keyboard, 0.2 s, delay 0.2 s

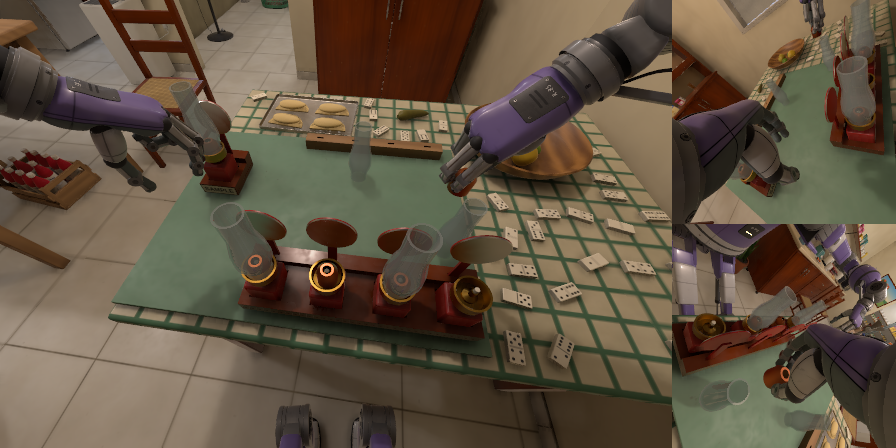R 189 256 261, -11 96 24, -90 1 -43, 25, tips 15 25 124, 25 65 125, 6 64 126, -10 43 56. L -242 256 265, 0 100 0, -82 0 -57, 51, tips 15 -14 124, 23 -79 125, 7 -79 125, -10 -40 66. Base. Head 0 56. Camera 480, 0 82 57, 100 0 0

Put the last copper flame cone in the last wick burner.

R> d6 f5 s45 q7 x15
